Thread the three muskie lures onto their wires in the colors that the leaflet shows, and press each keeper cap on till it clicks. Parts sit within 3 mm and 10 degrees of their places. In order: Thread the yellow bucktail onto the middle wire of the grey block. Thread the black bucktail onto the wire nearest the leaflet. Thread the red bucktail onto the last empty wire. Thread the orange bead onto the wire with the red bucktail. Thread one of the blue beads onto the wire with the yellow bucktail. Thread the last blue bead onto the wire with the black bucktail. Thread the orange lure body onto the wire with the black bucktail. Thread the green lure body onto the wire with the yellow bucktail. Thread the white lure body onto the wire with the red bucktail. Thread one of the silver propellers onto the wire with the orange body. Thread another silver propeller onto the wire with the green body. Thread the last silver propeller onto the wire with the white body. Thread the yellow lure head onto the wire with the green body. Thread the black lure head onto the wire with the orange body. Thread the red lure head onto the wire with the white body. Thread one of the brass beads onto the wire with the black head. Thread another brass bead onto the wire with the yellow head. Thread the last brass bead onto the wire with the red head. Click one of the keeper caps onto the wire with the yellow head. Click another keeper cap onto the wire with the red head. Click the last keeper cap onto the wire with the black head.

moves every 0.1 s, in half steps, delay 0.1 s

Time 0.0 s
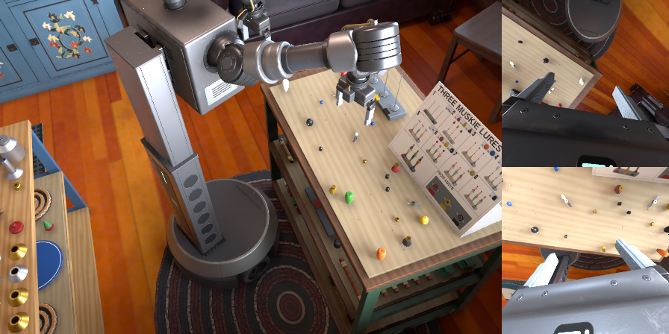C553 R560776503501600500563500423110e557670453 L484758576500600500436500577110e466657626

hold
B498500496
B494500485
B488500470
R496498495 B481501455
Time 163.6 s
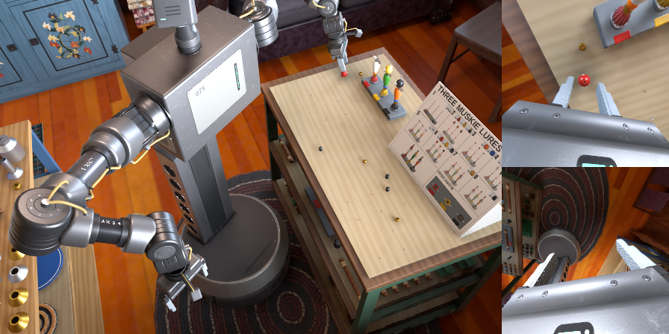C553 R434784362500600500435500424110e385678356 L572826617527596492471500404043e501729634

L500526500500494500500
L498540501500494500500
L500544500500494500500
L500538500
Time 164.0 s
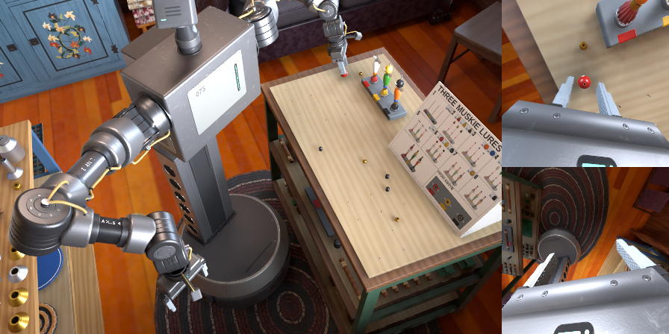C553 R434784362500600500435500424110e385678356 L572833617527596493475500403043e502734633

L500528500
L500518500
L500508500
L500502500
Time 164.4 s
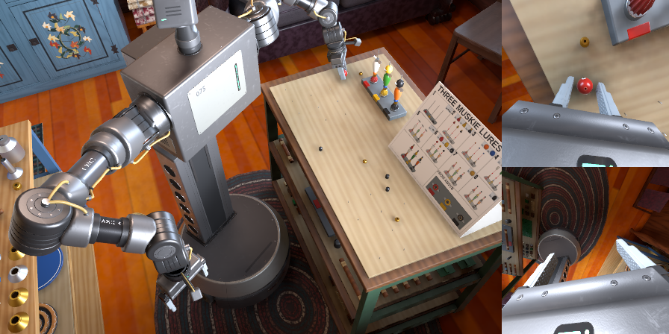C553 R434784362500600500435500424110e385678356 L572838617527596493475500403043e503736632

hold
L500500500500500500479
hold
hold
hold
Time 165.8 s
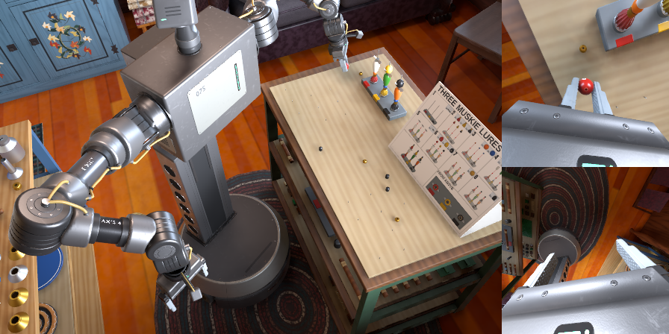C553 R434784362500600500435500424110e385678356 L574823616527596494477500403026e502728634

L549402470501492502500
L558408465500492500500
L564412462500490500500
L563414460500490500500e565476486
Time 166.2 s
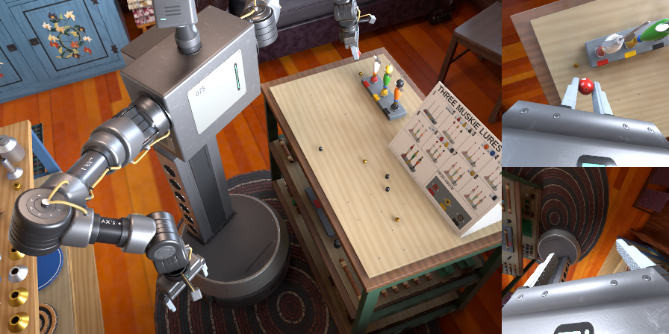C553 R434784362500600500435500424110e385678356 L587801608528596496484500401026e511720633

L564414462500490500500e568468483
Re498498501 L560416465500490500500e567450480
Re500498500 L556426464500490500500e564442476
L540468473e550460478
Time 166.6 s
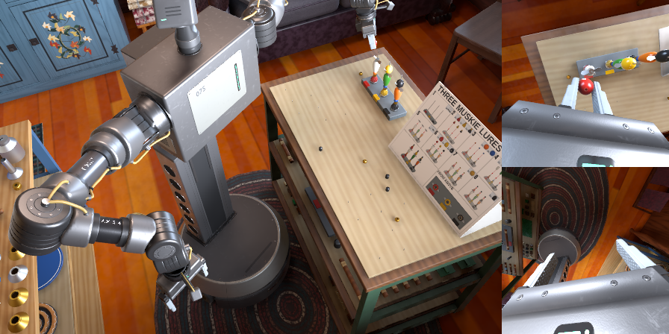C553 R434784362500600500435500424110e385678356 L597786601528596497490500401026e525711629

L524506484500496500500e529482487
L511520495
L502514501
hold
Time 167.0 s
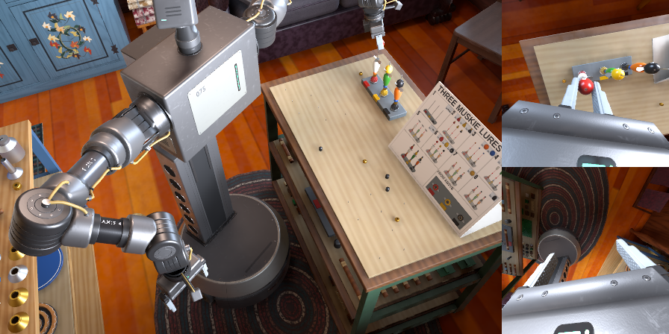C553 R434784362500600500435500424110e385678356 L601788599528596498492500400026e529709627

L498500501
L499500498
hold
hold
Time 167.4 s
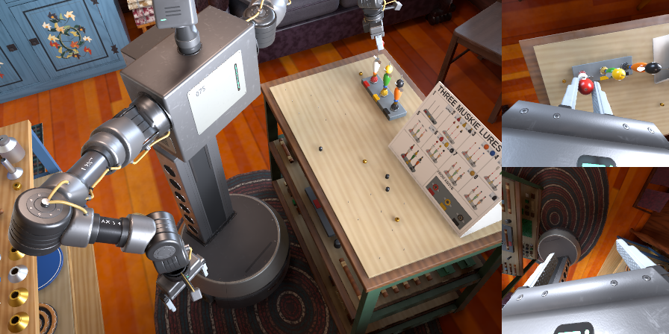C553 R434784362500600500435500424110e385678356 L601788599528596498492500400026e529709627

L500502500
L498504501
L498508501
L500510500
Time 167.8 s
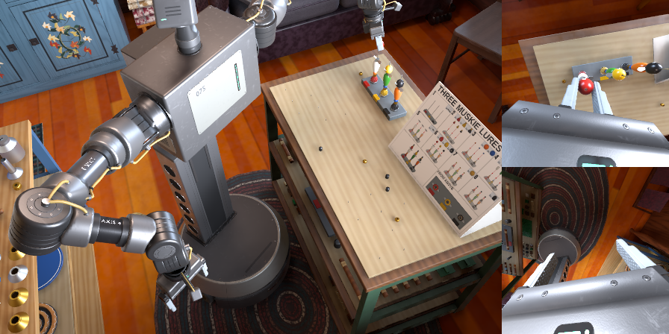C553 R434784362500600500435500424110e385678356 L600789599528596498492500400026e529709627

L500512500
hold
hold
hold
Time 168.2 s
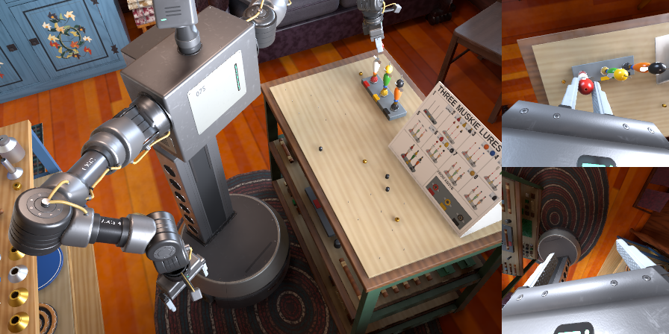C553 R434784362500600500435500424110e385678356 L601790599528596498492500400026e529709627

L500512500
L500524500
L500540500
L500546500
L500540500
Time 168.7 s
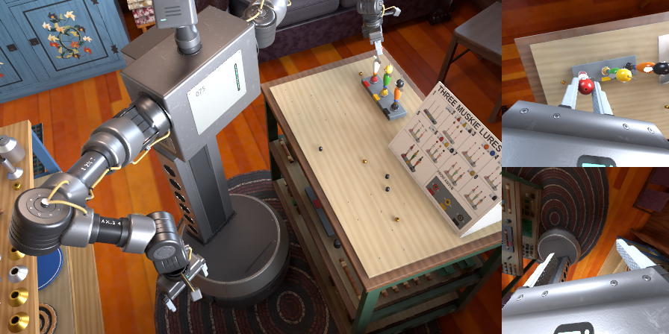C553 R434784362500600500435500424110e385678356 L601798599528596498492500400026e530710627

L500526500
L500514500
L500506500500500500515
hold
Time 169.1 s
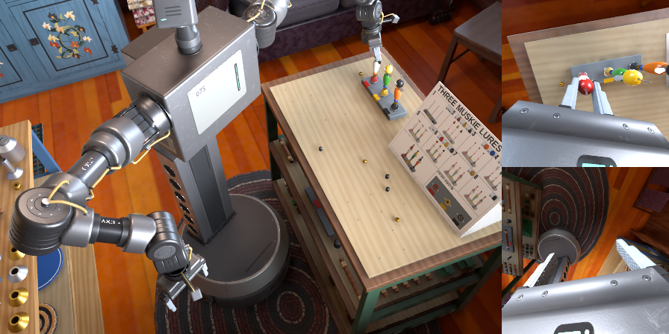C553 R434784362500600500435500424110e385678356 L601801599528596498492500400026e531710626

L500502500
hold
hold
hold
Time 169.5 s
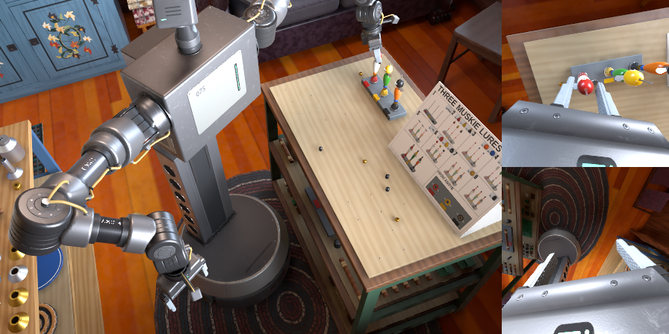C553 R434784362500600500435500424110e385678356 L601802599528596498492500400041e531710626

L500492500
L498484501
L490476501e487504506
L476470497
L458470473
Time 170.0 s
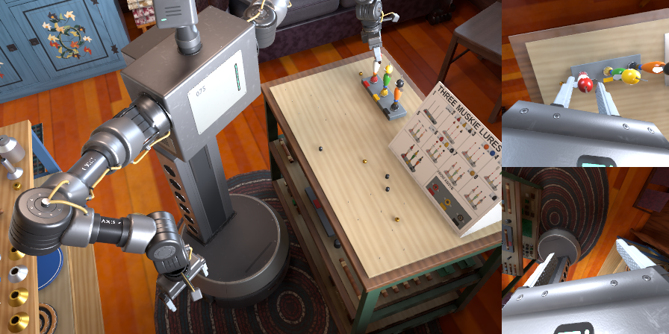C553 R434784362500600500435500424110e385678356 L599798599528596498492500400041e528710628

L447474443500502500488
L461490414499502498500
L482506395499502498500
L495516389499502498500
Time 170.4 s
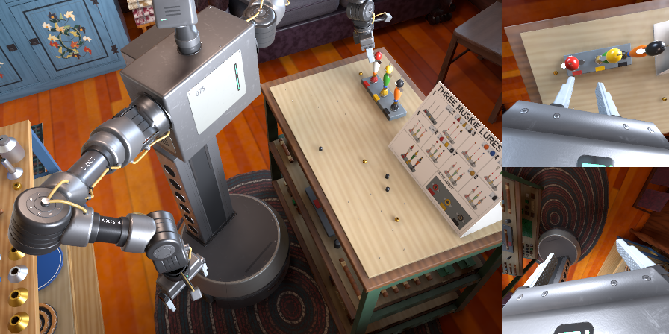C553 R434784362500600499435500424110e385678356 L591794586529596497491500400032e531709626

L498518390499502498500
L496516390499502498500
L493516389499504498500
L493514389499504496500
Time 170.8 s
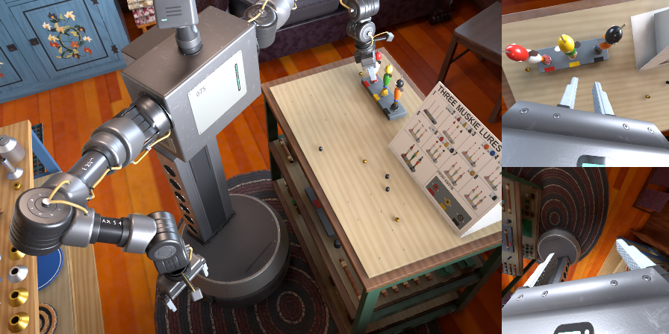C553 R434784362500600500435500424110e385678356 L590798563531595497489500401029e547713616

L495514387
L495516389499502498500
L496516390499502498500e584522399
L494516391499502498500
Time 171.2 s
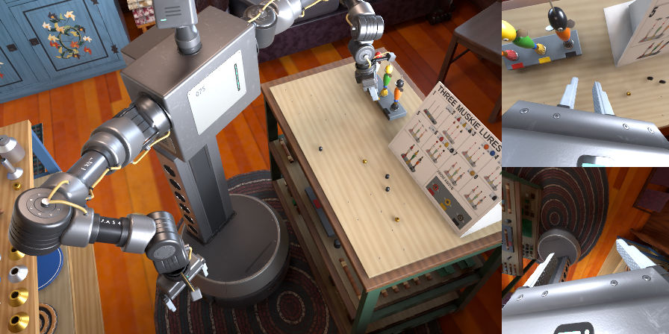C553 R434784362500600500435500424110e385678356 L588802537532594496487500401029e565719598

L495514389499502496500e572510380
L493516389e565496371
L495514389499502496500e559476365
L496514390501504496500e551468359
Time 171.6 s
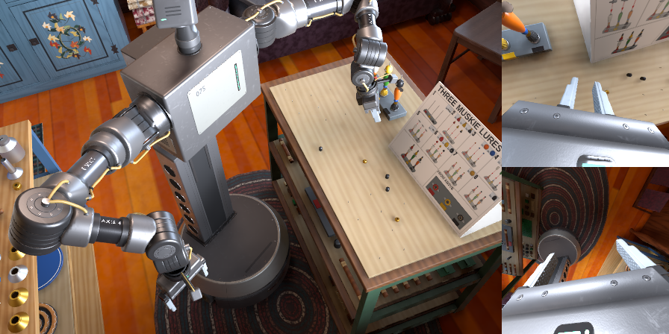C553 R434784362500600499435500424110e385678356 L587804517534594495486499401029e579718571

L494514391e535468353
L496514390499502498500e523478363
L495514389499502498500e510500374
L495514389499502496500e501512380
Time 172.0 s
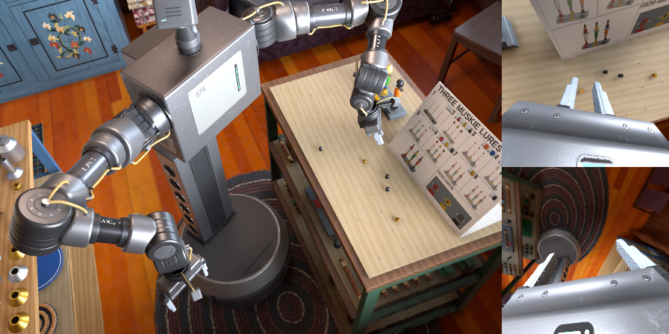C553 R434784362500600500435500424110e385678356 L586808494536593494485500401029e584714542

L494514391499502496500e495512387
L494514391
L494514391499502498500
L496516392499504496500
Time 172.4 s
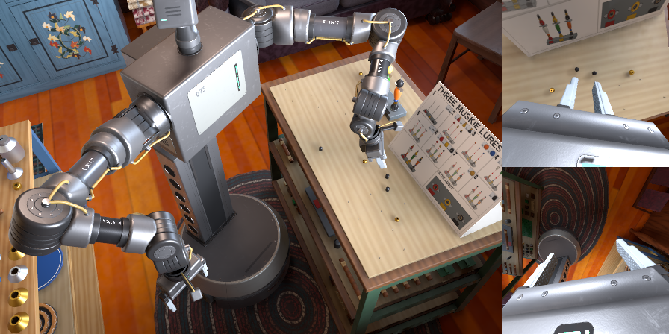C553 R434784362500600500435500424110e385678356 L584811468538592494483500401029e581717519

L501520399
L510524415
L519528433
L527530446
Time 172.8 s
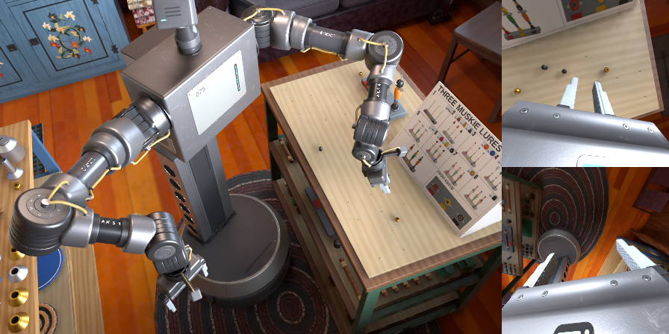C553 R434784362500600500435500424110e385678356 L585815451539592493482500402029e575722504

L531534451499502498500
L532536453
L531538457
L524538470
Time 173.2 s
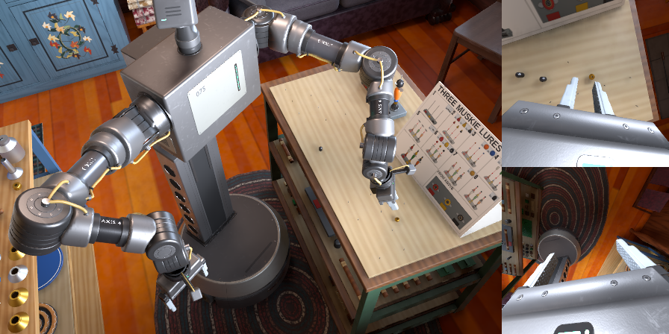C553 R434784362500600500435500424110e385678356 L591823440540592493481501402029e571728495

L516538485
L509526495
L504514501
L501506502
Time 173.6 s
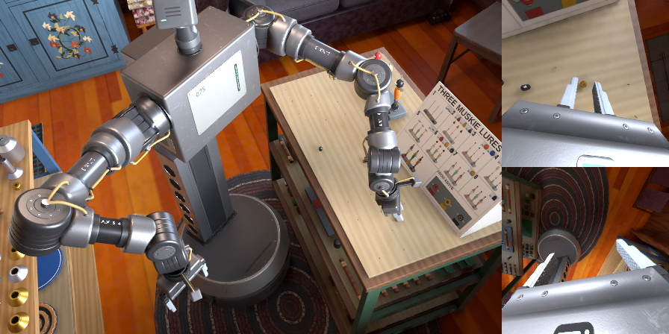C553 R434784362500600500435500424110e385678356 L593829436540592493481500402029e568732493

hold
L500500500
hold
L500502500
L500514500
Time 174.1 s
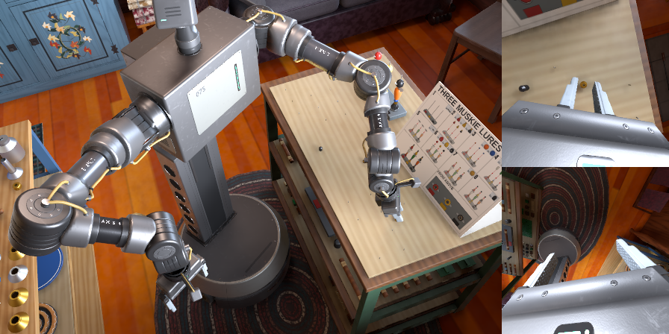C553 R434784362500600500435500424110e385678356 L593830437540591493481500402029e568732493

L501528502
L501534502
L501532502
L502520499
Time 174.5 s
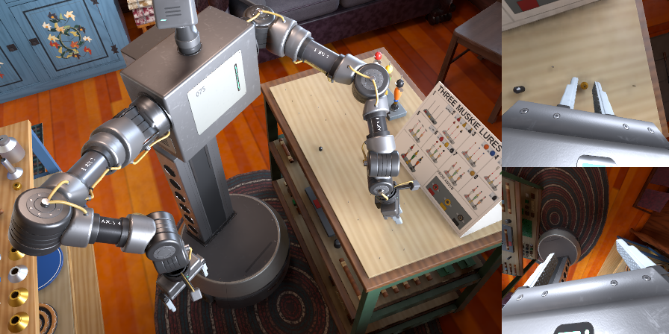C553 R434784362500600500435500424110e385678356 L594835437540591493481500402029e567737492

L500512500
hold
hold
L500498500498498501484
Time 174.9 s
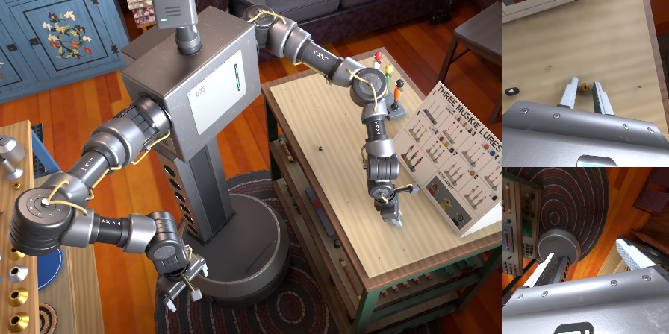C553 R434784362500600500435500424110e385678356 L594838437540591493481500402029e566738492

hold
hold
hold
hold
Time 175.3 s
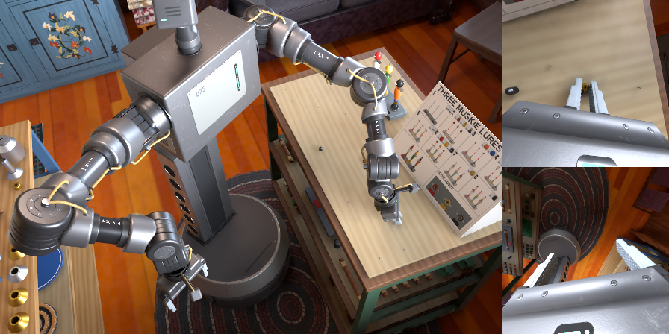C553 R434784362500600500435500424110e385678356 L594837437540591492482500402015e566738492

hold
L500494500
L501484502
L502470506
L503460518
L506452548
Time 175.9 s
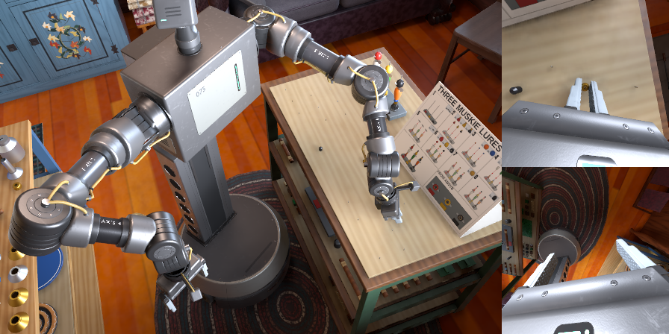C553 R434784362500600500435500424110e385678356 L594833437540591492482500402015e569734495

L514448579
L518450599
L517452604
L518454605
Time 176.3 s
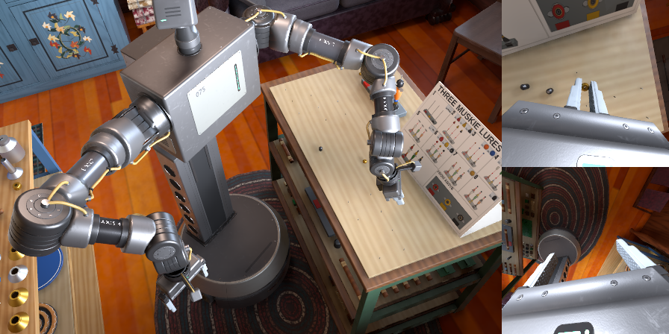C553 R434784362500600500435500424110e385678356 L597823454540591492482499402015e579725513

L515456604500502500500e528456604
L516458606
L516458606
L516460608
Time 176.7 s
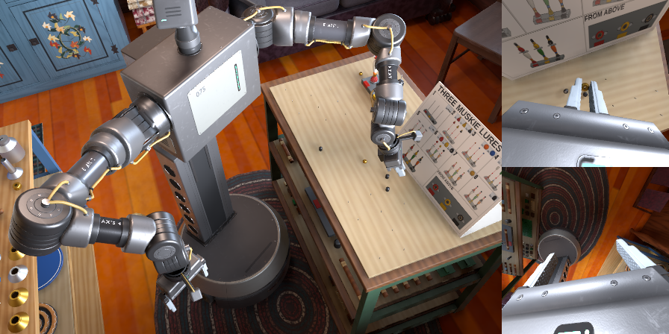C553 R434784362500600500435500424110e385678356 L601812478540591491481499402015e584717536

L516460606
L516460606502502501500
L516458606
L516458606
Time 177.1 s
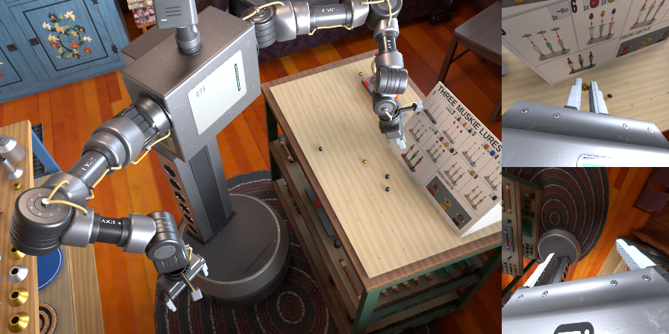C553 R434784362500600500435500424110e385678356 L604805497540591492480500402015e582712560

L516460606
L516460606e457484612
L516460606500500500500
L514460602
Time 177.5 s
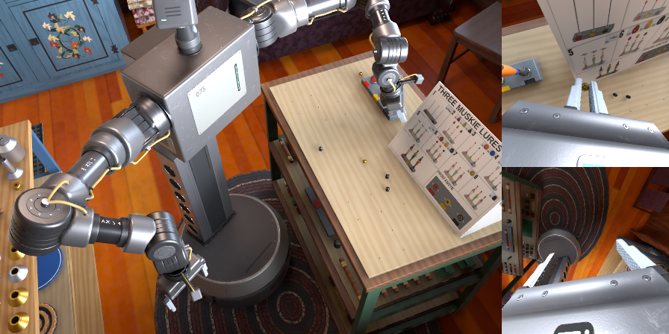C553 R434784362500600500435500424110e385678356 L608796519540591491480500402015e573710584

L516460606500502500500
L515460604
L515460604
L516462602
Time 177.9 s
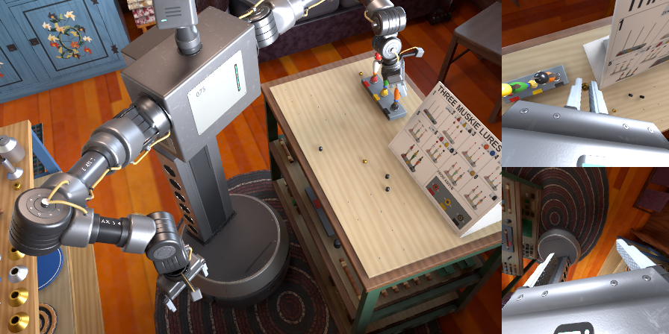C553 R434784362500600500435500424110e385678356 L611788541539591491479499402015e560713604

L514470594
L510498566
L506524534
L504528511
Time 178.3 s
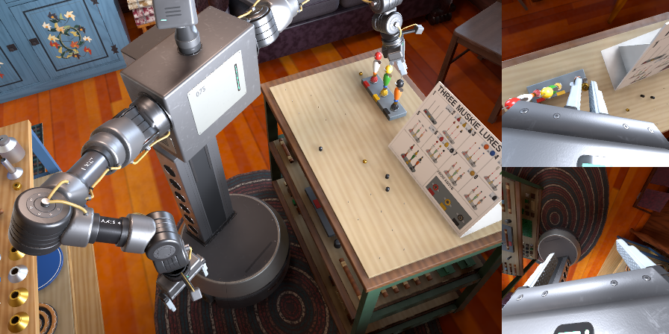C553 R434784362500600500435500424110e385678356 L614784558539591490479499402015e551716613

L502516501
hold
hold
hold
